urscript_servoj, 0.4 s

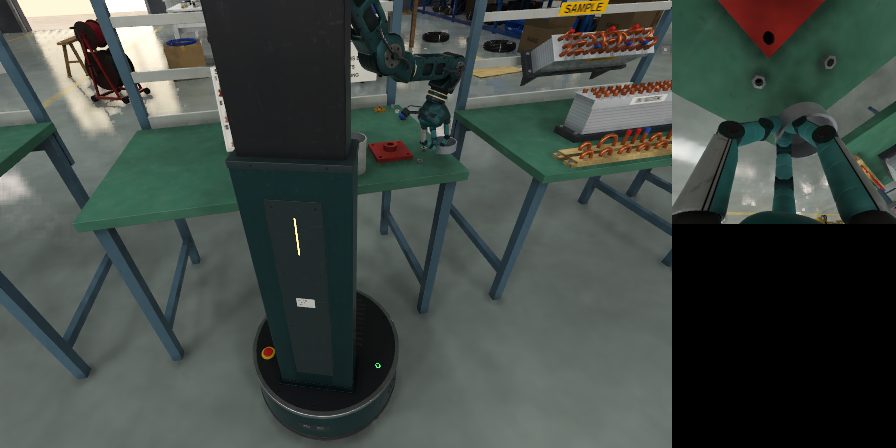R joints 49 28 55 2 -107 3, 372 -336 847, 17 -22 -96, 58 -76 28, 0, tips 0 -12 151, 5 3 153, -5 3 153. Torso joints 804. Base. Camera -685 -167 1328, 78 13 -62, 14 -99 -3
servoj([0.8579, 0.4956, 0.9520, 0.0289, -1.8614, 0.0607])
rq_move(255)
set_thumb([0.000, -0.012, 0.151])
set_index([0.005, 0.003, 0.153])
set_middle([-0.005, 0.003, 0.153])
set_torso([0.804])
set_base([0.000, 0.000, 0.0000])

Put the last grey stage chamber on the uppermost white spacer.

servoj([0.8575, 0.4966, 0.9462, 0.0291, -1.8558, 0.0608])
rq_move(224)
set_thumb([0.000, 0.003, 0.142])
set_index([-0.021, -0.012, 0.133])
set_middle([0.020, -0.012, 0.133])
set_torso([0.824])
set_base([0.000, 0.000, -0.0004])
